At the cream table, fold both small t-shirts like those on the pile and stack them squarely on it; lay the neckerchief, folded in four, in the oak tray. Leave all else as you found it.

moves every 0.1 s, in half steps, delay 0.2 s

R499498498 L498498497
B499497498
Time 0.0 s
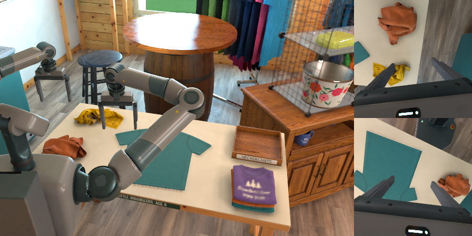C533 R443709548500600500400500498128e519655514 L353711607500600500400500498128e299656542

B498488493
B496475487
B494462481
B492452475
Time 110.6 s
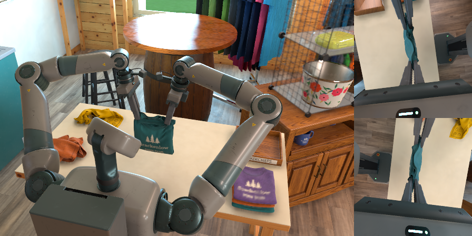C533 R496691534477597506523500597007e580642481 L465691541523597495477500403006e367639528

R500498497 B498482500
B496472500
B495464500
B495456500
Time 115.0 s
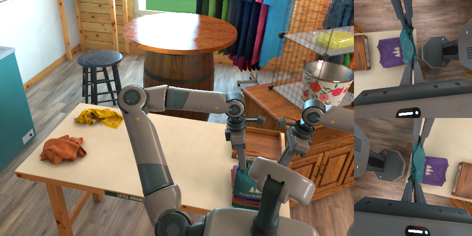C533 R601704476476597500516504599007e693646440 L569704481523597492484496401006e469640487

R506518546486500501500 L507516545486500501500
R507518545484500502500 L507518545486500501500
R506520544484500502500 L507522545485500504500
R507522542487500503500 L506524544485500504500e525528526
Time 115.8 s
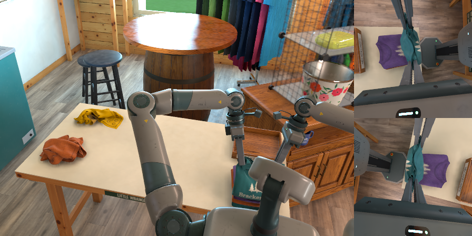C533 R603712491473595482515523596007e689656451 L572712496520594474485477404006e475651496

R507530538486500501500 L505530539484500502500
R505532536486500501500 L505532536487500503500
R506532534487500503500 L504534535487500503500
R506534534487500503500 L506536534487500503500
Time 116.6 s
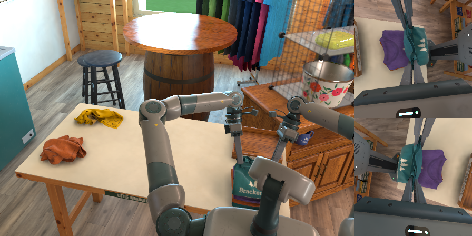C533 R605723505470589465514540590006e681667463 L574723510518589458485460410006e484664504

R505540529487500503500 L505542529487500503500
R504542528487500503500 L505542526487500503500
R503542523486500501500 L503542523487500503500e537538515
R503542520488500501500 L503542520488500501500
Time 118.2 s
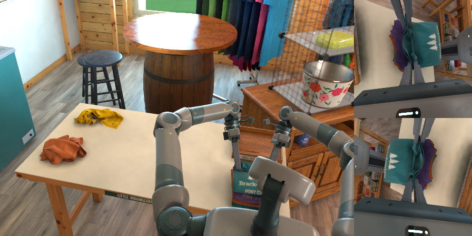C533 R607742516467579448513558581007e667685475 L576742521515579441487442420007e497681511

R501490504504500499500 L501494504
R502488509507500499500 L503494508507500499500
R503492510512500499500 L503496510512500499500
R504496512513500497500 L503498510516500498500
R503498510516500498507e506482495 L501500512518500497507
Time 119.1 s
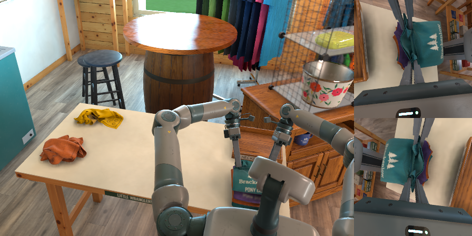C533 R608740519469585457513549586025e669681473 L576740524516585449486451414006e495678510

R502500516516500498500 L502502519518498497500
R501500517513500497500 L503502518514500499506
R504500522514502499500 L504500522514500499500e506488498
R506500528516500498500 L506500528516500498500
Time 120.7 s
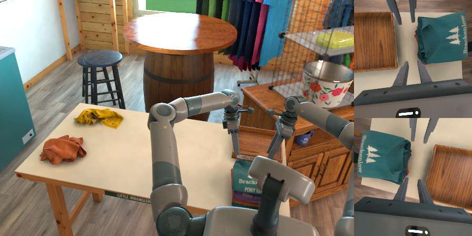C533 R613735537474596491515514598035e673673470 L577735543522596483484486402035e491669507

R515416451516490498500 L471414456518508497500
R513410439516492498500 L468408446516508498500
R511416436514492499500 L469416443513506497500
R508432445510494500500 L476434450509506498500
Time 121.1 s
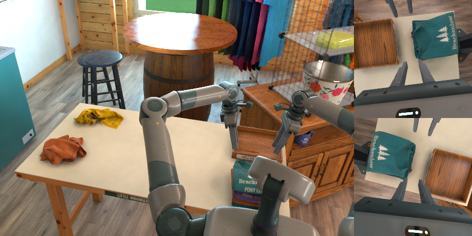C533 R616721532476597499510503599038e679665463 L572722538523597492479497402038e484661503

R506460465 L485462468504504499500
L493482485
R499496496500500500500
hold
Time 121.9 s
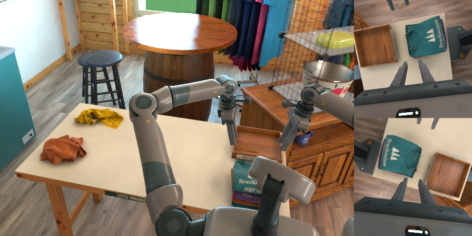C533 R618710523476597505507497600038e687658454 L568711531524597497476503403038e475653497

R483512452498502501504 L502512450499496498504
R472522421498506504500e530502474 L503520416498494497500
R464528404499508506500e535500467 L507526398499494496500e472496486
R460534399498508507500 L509534391496492495500e473496488
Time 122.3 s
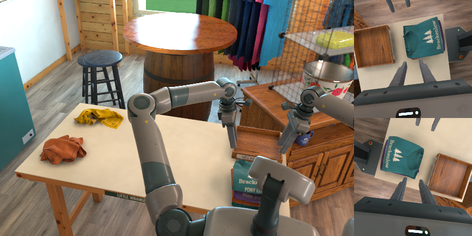C533 R616712519476597504508498600042e688658453 L569712526524597497478502403042e474653497

R459538408498508507503 L511540400496492495500e482500493
R461544424498506507500 L513544416495492494500e490508500
R462546438498506507500 L517546431495494494503e495512504
R465550451498504507500 L522548443495496491500
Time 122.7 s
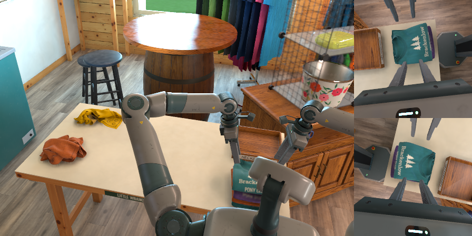C533 R609718502473596505513498599045e694657447 L570718508527596497482502402042e469652494

R465550461499502508500 L523550452497498492500
R472548471499500508500 L519548462497500492500
R478546479501500507505 L512546473498502494504
R488540484 L507540482
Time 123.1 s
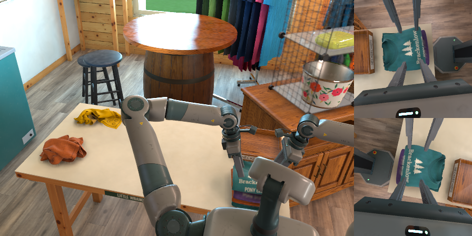C533 R603727494469595505516500599045e696660446 L574727498531595496485501401045e468654495

R490536487500500503506 L503538488500500497504
R495532491 L501532492
R497530492 L501528492
R499522496 L501522494
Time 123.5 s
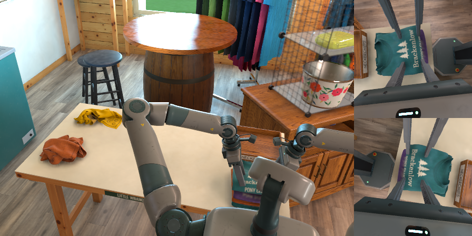C533 R600734491466594505516500599053e698665447 L575735496534594495485500401053e469658497

R499516496 L499516496e505504504
hold
R499502498500500500503
R500500500500500500503
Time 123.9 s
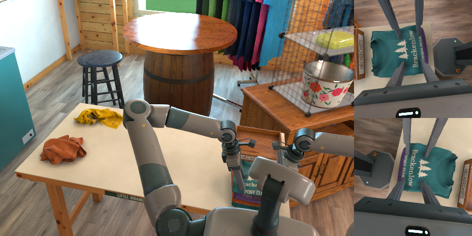C533 R600739491466594505516500599053e698667448 L576739495534594495485500401053e469660498

hold
R500500500500500500497
R500498497
hold
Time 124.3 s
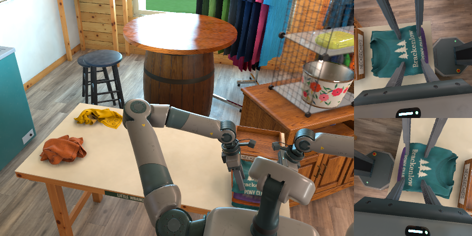C533 R600739491466594505516501599056e698668448 L575739495534594495485500401053e469659498

R500498497502500499508
hold
R499500498
hold
hold
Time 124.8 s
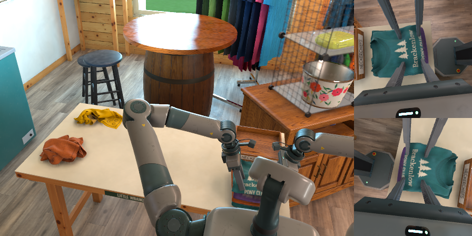C533 R600739491466594505516500599054e698668448 L575739495534594495485500401053e469659498

hold
hold
R499500498
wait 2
R499490498 L502490499
R500478500e496488498 L500478500
R500468503e496486498 L501470502
R501468507500498500500e494486499 L502468506498500501500
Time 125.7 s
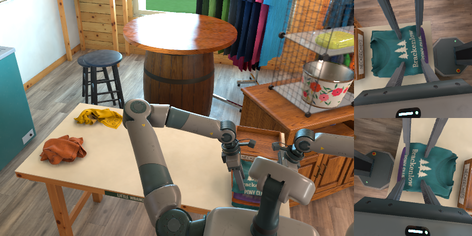C533 R600739491466594505516500599054e698667448 L575739495534594495485500401053e469659498

R501476517 L503476518
R504488528 L504488528
R503500523 L503500523
R501508512 L501508512
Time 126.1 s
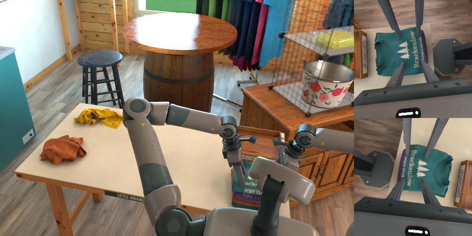C533 R600734492466594505515500599054e697665448 L576734496533594495485500401053e469658497

R498518501 L501518502
R499528496 L499526496
R499532496 L499530496
R499528496 L499528496
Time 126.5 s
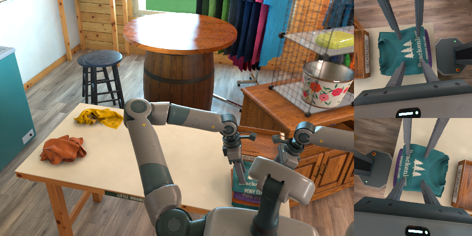C533 R601735496466594505515500599054e696666449 L576735500533594494485499401053e470659498

R499516496
L499508496
R500502497
hold
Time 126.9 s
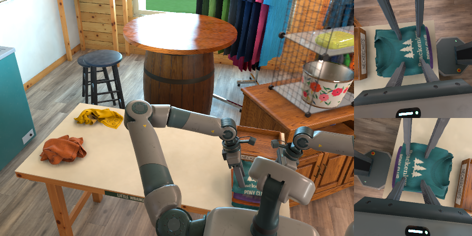C533 R601740495466594505515500599054e697669450 L576740499533594494485499401053e470661499

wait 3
R499502498 L500502497
R499504498
L500504497
hold
hold
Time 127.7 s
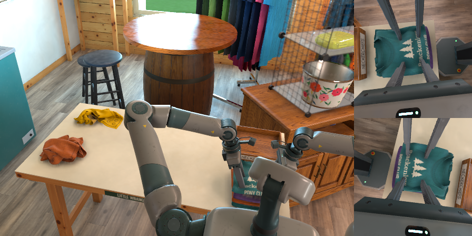C533 R601740495466594505515500599054e697669450 L576740499533594494485500401053e470662499

hold
R499504498
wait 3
R500496497 L499496498
R500488497 L498488497
R505472496500502500500 L493472498502500499500
R508456497500502500503 L490456497502500499503
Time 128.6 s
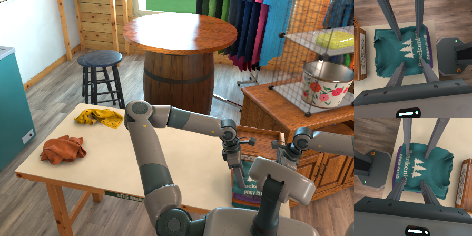C533 R601740495466594505515500599054e697669450 L576740499533594494485499401053e470662499

R513440497500500497503 L486442501501502502500
R516430498499496493500 L484432505502504506500
R526422500500494490500 L477424510503508510500e502460483
R532414505500492487505 L472414516504508512503
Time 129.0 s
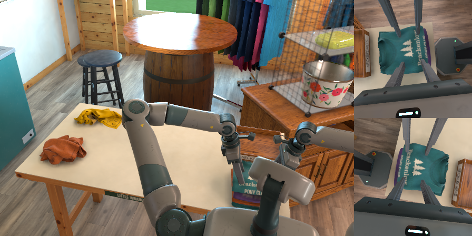C533 R602732495467594505515500599054e697666448 L575732499533594495484500401056e468659497

R541404511502492486500e483444485 L464402523505508514500
R544398514501492484500 L461398525505508514500
R543406513500492487500 L461408525504508512500
R534426511500494490500 L469426519503506510500
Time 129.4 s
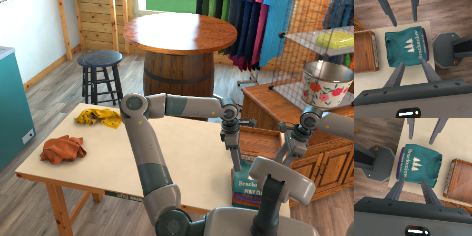C533 R608717496474596504511499599059e696658446 L569717503526596496479501402059e468652494

R523456507 L481456512
L494478505
hold
hold
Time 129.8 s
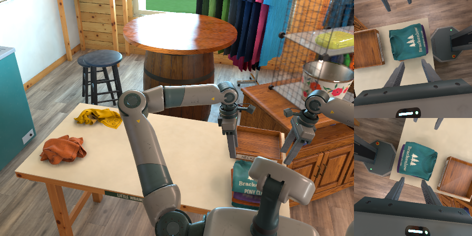C533 R614705499479598503507498600059e694651443 L565705506521598497476502403059e468647491

hold
B500502500
B500506500
B500512500
R496498498 B499519500
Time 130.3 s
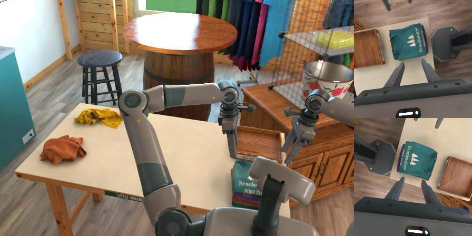C533 R614705499479598503507498600059e693651443 L565705506521598497476502403059e468646491

B499526500
B499533500
B499538499
B499544499
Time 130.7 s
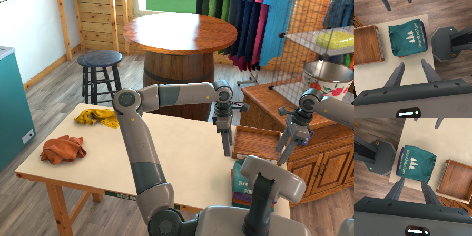C533 R607705500479598503507498600059e686651445 L558705508520598497476502403059e460646492

B499549500
B499554500
B498558499
B498563499
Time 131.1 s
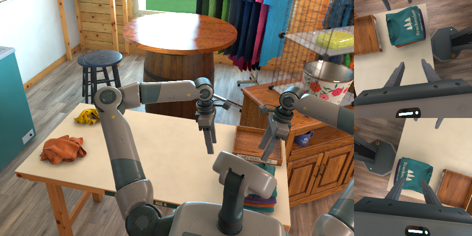C533 R590705504479598503508498600059e669651448 L540705511521598497476502403059e443646496

B498566500
B498569500
B498572499
B498574499
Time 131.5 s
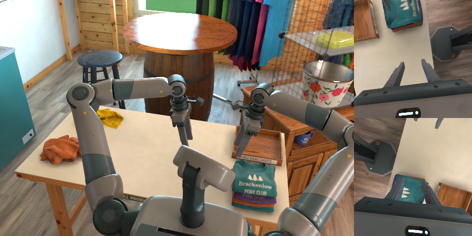C533 R564705509479598503508498600059e643651453 L515705516521598497476502403059e418646501

B498575499
B498576500
B498576500
B498575499
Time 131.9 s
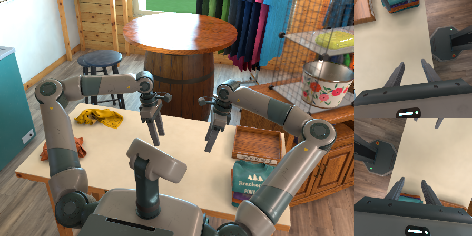C533 R534705515479598503508498600059e613651459 L485705523521598497476502403059e388646508

B498574499
B498573499
B498570500
B498567500
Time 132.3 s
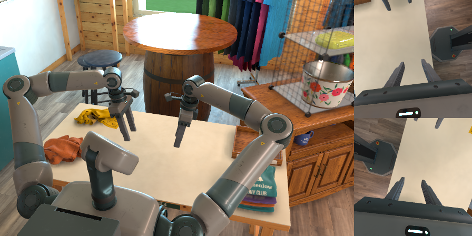C533 R503705521479598503508498600059e582651465 L454705529521598497476502403059e357646514

B499564500
B499561499
B499556499
B498551499
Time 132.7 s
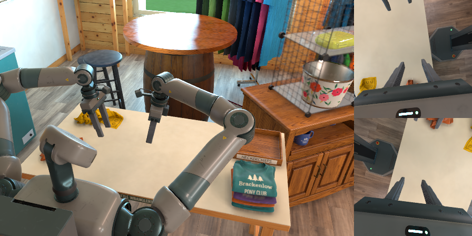C533 R475705527479598503508498600059e554651471 L426705535521598497475502403059e329646520

B499546500
B499540500
B499534500
B499528499
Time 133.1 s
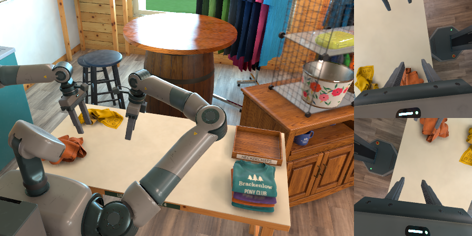C533 R454705532479598503508498600059e533651476 L404705540521598496475502403059e308646525

B499522500
B500515500
B500508500
hold
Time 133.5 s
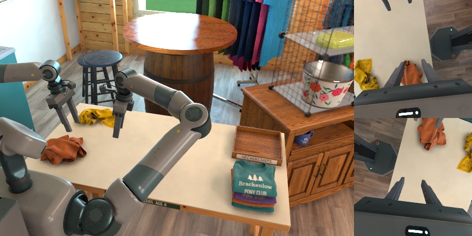C533 R442705534479598503509498600059e521651478 L392705543521598496475502403059e296646528

hold
hold
hold
hold
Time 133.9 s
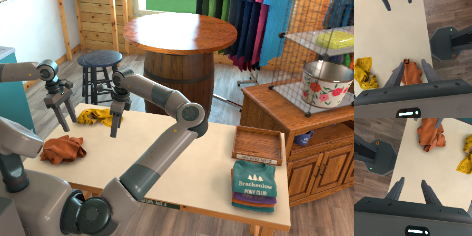C533 R440705535479598503509498600059e519651479 L391705543521598496475502403059e294646528

hold
hold
hold
R500504497503494500500 L497504502
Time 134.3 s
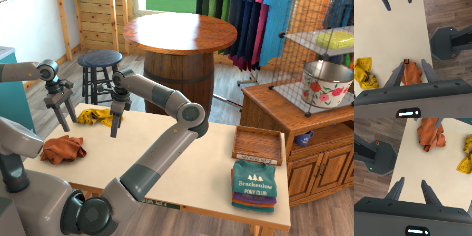C533 R440705535479598503509498600059e519651479 L391705543521598496475502403059e294646528

R499510496503486500500 L494510505500500503497
R498518497506476501500 L490518510501498504500
R496526495508470501496 L488522514502498506500
R496530495510466500500 L486526518502498506500
R496532495511464501500 L486526518501498507497
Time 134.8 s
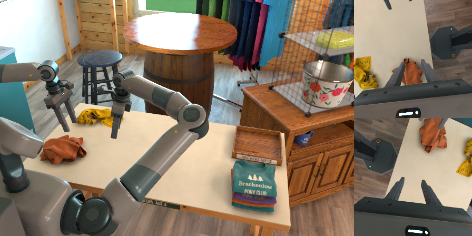C533 R440707535479598504502497600059e520653479 L390707544520598496475501403056e294647529

R495532496510462500500 L486528518
R493532498511464501497 L489528519501498507500
R492532496510464500500 L489528519
R492534496510464500500e506526508 L491528517501498507496
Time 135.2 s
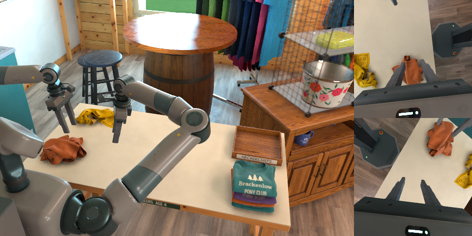C533 R439712534477597505480490598055e522658480 L388711547516599497476501403053e294649530

R493534498508464501500 L489528516501498507500
R492534499510464503497 L489528516501500507500
R490536500512464503500 L492528516502500506500
R486536501514464505500 L494528515502500506500
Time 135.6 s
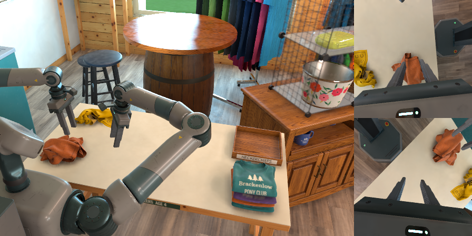C533 R438719534476597506459485590052e523663481 L386717551512599497477500403049e295651532

R480536503515466506500 L494528515502500506500e513506507
R472538504513466507500 L494530515502500506497
R466540506515466506500 L494530515502500506500
R461540505515466506497 L495530516502500506500
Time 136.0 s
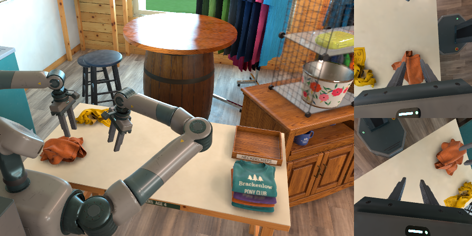C533 R436725535472596507441477577049e525669483 L385722554508600498477500403049e297653533

R455538507516466508500e492536522 L495530516502500506500
R452540510515466509500e488536524 L497528515502500506500
R449540509515466509500 L495528514502500506500
R447540510513466507500 L495528514502500506500
